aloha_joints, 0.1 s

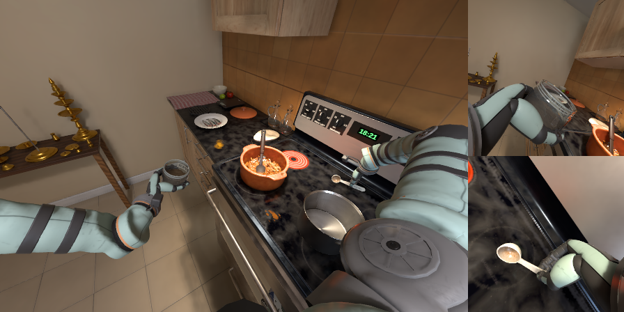R joints 60 97 -122 61 -64 32 -142, 251 -767 20, -5 24 -97, 19 -95 -24, 0, tips 12 32 103, 18 40 104, 5 44 104. L joints 103 31 -117 112 3 -73 -136, 478 -95 208, 25 -91 -33, -96 -19 -19, 53, tips 13 -6 104, 17 -73 104, 5 -71 106. Torso joints 348. Base. Camera 87 -48 577, 67 -41 -62, -51 -86 2
[1.800, 0.549, -2.039, 1.956, 0.052, -1.265, -2.365, 0.66, 0.013, -0.006, 0.104, 0.017, -0.073, 0.104, 0.005, -0.071, 0.106, 1.052, 1.691, -2.137, 1.067, -1.112, 0.554, -2.484, 0.00, 0.012, 0.032, 0.103, 0.018, 0.040, 0.104, 0.005, 0.044, 0.104, 0.348, 0.000, 0.000, 0.000]

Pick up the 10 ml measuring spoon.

[1.820, 0.558, -2.053, 1.969, 0.040, -1.249, -2.379, 0.47, 0.016, -0.043, 0.096, 0.017, -0.049, 0.102, 0.004, -0.048, 0.100, 1.192, 1.794, -2.177, 1.195, -1.323, 0.610, -2.366, 0.00, 0.017, 0.057, 0.090, 0.016, 0.022, 0.093, 0.004, 0.036, 0.099, 0.348, 0.000, 0.000, 0.000]
